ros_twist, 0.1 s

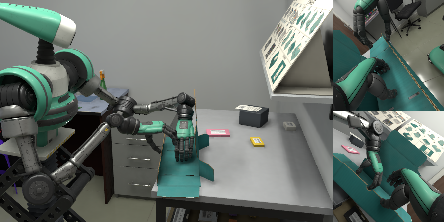R 484 -2 95, 47 18 -86, 80 33 51, 51, tips 15 13 125, 21 80 125, 4 77 125, -12 77 122, -28 82 109. L 523 94 17, -1 -1 -100, -5 100 -1, 62, tips 16 -9 124, 21 -86 125, 4 -86 125, -12 -86 121, -28 -88 109. Base. Camera 695 -1266 636, -16 94 -30, 99 16 -1

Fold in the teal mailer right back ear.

right_twist: {linear: {x: -0.003, y: -0.161, z: 0.020}, angular: {x: -0.09, y: 0.07, z: 0.55}}
right_gripper: {position: 0.051}
right_thumb: {thumb_x: 0.002, thumb_y: 0.024, thumb_z: -0.010}
right_index: {index_x: -0.010, index_y: 0.039, index_z: 0.000}
right_middle: {middle_x: 0.010, middle_y: 0.019, middle_z: 0.000}
right_ring: {ring_x: 0.000, ring_y: -0.011, ring_z: 0.000}
right_little: {little_x: -0.001, little_y: -0.017, little_z: 0.000}
left_twist: {linear: {x: 0.000, y: 0.000, z: 0.000}, angular: {x: 0.00, y: 0.00, z: 0.00}}
left_gripper: {position: 0.064}
left_thumb: {thumb_x: 0.000, thumb_y: 0.000, thumb_z: 0.000}
left_index: {index_x: 0.000, index_y: 0.000, index_z: 0.000}
left_middle: {middle_x: 0.000, middle_y: 0.000, middle_z: 0.000}
left_ring: {ring_x: 0.000, ring_y: 0.000, ring_z: 0.000}
left_little: {little_x: 0.000, little_y: 0.000, little_z: 0.000}
cmd_vel: {linear: {x: 0.000, y: 0.000}, angular: {z: 0.00}}
